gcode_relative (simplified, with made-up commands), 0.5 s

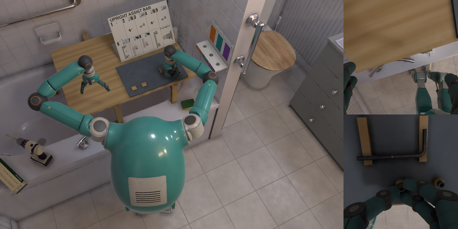R 601 -161 832, 4 -5 -100, 38 -92 6, 1, tips 0 -10 144, 12 11 146, -12 6 146. L 398 292 973, 0 0 -100, 1 -100 0, 126, tips 0 75 145, 12 -74 147, -12 -74 147. Base. Camera -623 -63 2329, 52 -5 -85, -6 -100 2

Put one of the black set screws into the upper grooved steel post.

T1 G91 G1 X0.6 Y-0.6 Z6.1 A0.0 B0.0 C0.0 S0.0
